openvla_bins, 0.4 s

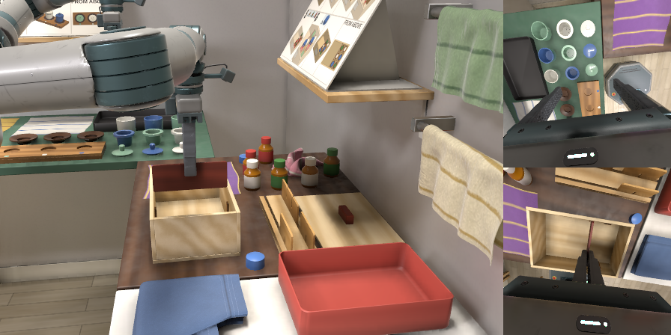R -130 3 1071, -1 94 35, 19 35 -92, 4. L -409 -304 1546, 0 94 35, 19 34 -92, 128. Base. Camera 532, 0 -94 -35

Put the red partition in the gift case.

128 135 130 127 128 127 12 128 128 128 128 128 128 255 128 128 128
